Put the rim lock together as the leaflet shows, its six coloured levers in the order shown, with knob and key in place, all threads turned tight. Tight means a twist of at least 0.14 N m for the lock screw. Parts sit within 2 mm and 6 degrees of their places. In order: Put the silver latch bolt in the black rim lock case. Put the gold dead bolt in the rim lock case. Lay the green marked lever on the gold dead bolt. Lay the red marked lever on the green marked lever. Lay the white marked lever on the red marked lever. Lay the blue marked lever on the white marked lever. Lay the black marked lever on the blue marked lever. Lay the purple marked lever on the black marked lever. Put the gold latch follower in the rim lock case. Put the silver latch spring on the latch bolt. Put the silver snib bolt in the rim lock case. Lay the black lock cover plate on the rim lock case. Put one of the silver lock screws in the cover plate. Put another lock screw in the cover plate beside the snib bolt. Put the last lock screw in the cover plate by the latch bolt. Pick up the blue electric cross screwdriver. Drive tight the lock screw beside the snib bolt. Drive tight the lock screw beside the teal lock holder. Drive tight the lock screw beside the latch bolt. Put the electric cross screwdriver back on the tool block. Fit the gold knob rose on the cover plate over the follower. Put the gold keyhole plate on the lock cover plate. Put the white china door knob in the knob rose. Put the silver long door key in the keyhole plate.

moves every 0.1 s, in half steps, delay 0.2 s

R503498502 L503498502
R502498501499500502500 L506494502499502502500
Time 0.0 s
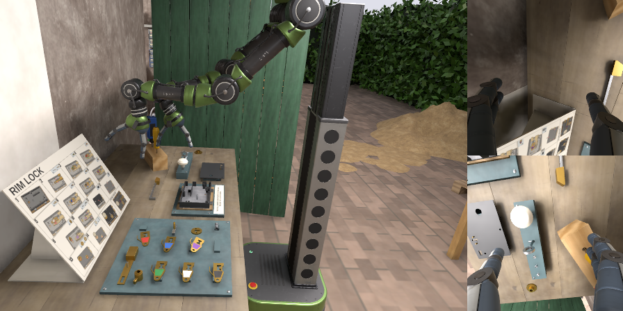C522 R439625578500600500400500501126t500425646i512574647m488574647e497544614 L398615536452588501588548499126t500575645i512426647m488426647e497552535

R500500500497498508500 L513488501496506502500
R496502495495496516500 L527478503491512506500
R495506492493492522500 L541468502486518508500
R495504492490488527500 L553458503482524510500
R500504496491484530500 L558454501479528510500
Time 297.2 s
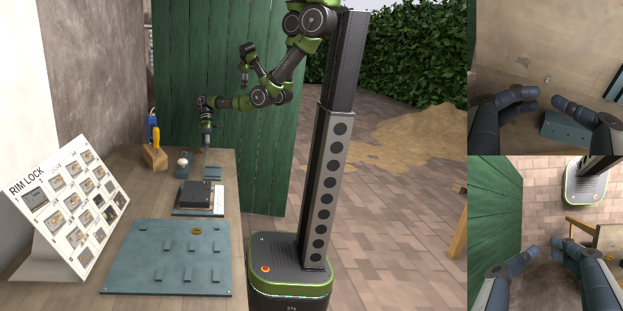C522 R517581739500600500508500400016t500483646i512516647m488516646e567582683 L469645626499600503523503403015t500517630i512485630m488484631e532568595

B519501501
hold
hold
hold
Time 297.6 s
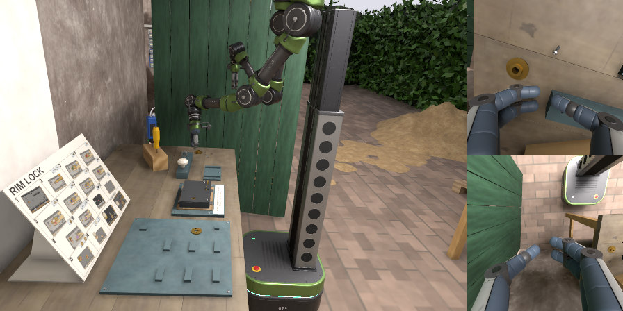C522 R502582739502600500508500400016t500483646i512516647m488516646e558582683 L455647625500600503523503403015t500517630i512485630m488484631e524568594

L508494498502500501500
hold
hold
L492504497
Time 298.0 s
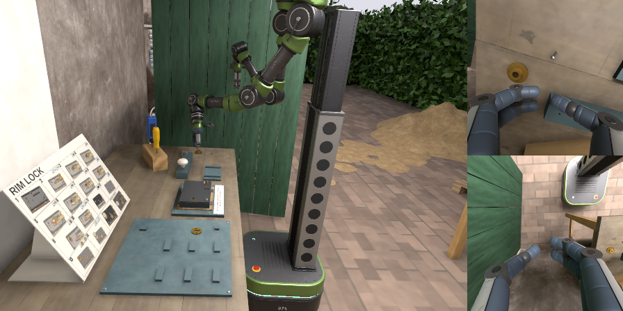C522 R508581739500600500508500400016t500483646i512516647m488516646e559582683 L460645626498600503523503403015t500517630i512485630m488484631e524568594

hold
hold
hold
hold
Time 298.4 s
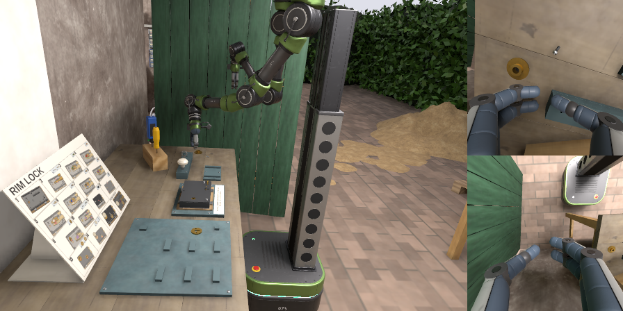C522 R504582739501600500508500400016t500483646i512516647m488516646e558582683 L457646626499600503523503403015t500517630i512485630m488484631e524568594

hold
L514506500
L533514500500502500500
L561526501
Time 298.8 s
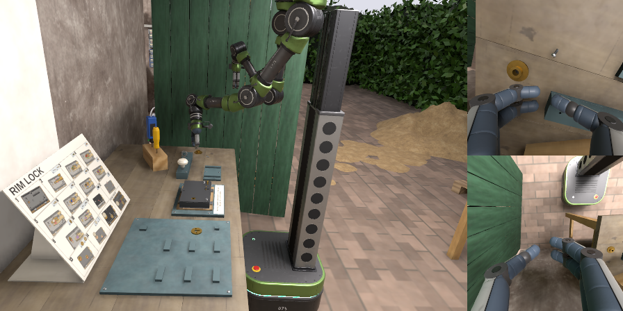C522 R506581739501600500508500400016t500483646i512516647m488516646e558582683 L458646626499600503523504403015t500517630i512485630m488484631e524568594

L574534503500504500500
L567534503
L547528501
L523518501
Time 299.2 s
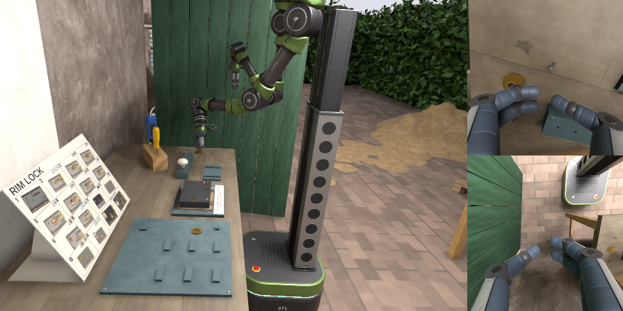C522 R505581739501600500508500400016t500483646i512516647m488516646e558582683 L468651626499600503521503402015t500517630i512485630m488484631e533573592

hold
hold
hold
hold
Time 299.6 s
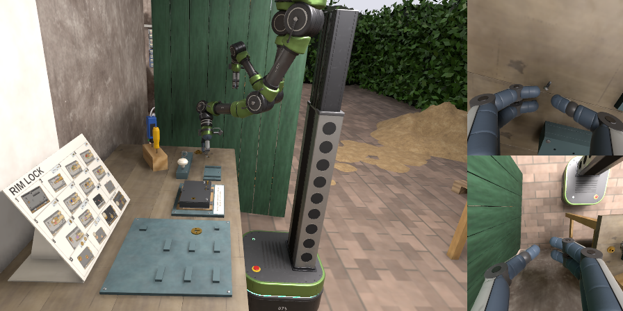C522 R505581739501600500508500400016t500483646i512516647m488516646e558582683 L472654627499600503521503402015t500517630i512485630m488484631e534574591

hold
L502498497
hold
hold
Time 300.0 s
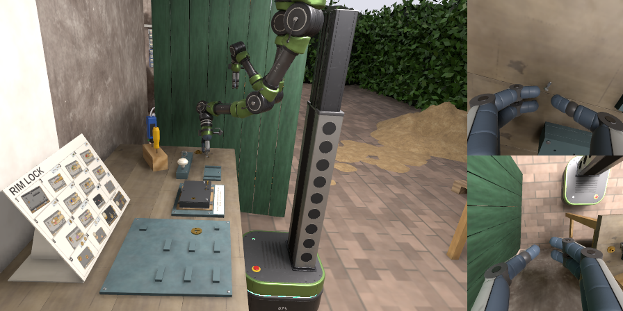C522 R505581739501600500508500400016t500483646i512516647m488516646e558582683 L472654627499600503521503402015t500517630i512485630m488484631e534574591

hold
L501502498500504500500
L501504498500508500500
L501510498500514500500
L501514498500516500500
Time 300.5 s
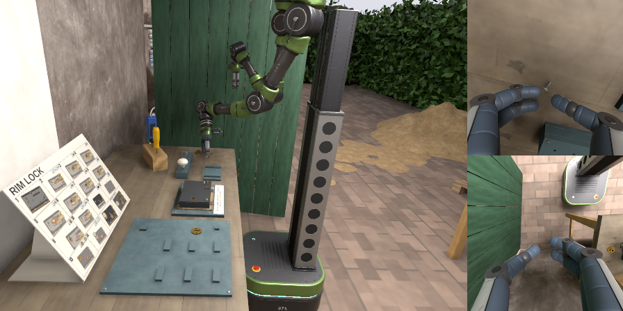C522 R505581739501600500508500400016t500483646i512516647m488516646e558582683 L472654626500600503519503402015t500517630i512485630m488484631e534574591

L501518498500514500500
L501518498500510500500
L501516498
L501512498502504501500
